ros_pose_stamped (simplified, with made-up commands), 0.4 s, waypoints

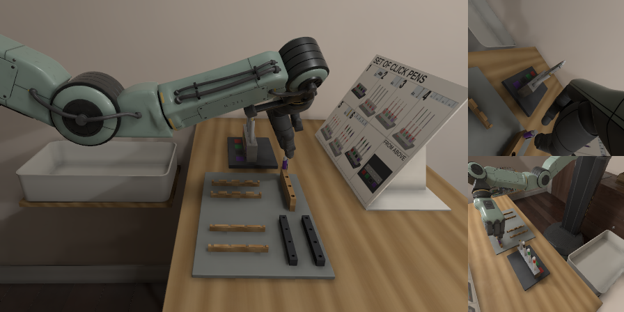R 818 75 918, 28 10 -95, 3 99 11, 8, tips 19 37 149, 21 75 150, 8 53 89, -13 48 79. Camera 544 -578 1225, 20 88 -43, 98 -21 3
pose: {position: {x: 0.8180, y: 0.0747, z: 0.9178}, orientation: {x: 0.021, y: 0.988, z: 0.052, w: 0.142}}
gripper: {position: 0.0078}
thumb: {thumb_x: 0.0195, thumb_y: 0.0371, thumb_z: 0.1488}
index: {index_x: 0.0208, index_y: 0.0754, index_z: 0.1501}
middle: {middle_x: 0.0081, middle_y: 0.0526, middle_z: 0.0893}
ring: {ring_x: -0.0135, ring_y: 0.0482, ring_z: 0.0795}

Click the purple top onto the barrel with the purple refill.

pose: {position: {x: 0.8185, y: 0.0746, z: 0.8835}, orientation: {x: 0.016, y: 0.989, z: 0.049, w: 0.142}}
gripper: {position: 0.0072}
thumb: {thumb_x: 0.0197, thumb_y: 0.0372, thumb_z: 0.1488}
index: {index_x: 0.0207, index_y: 0.0752, index_z: 0.1500}
middle: {middle_x: 0.0078, middle_y: 0.0521, middle_z: 0.0891}
ring: {ring_x: -0.0135, ring_y: 0.0482, ring_z: 0.0796}
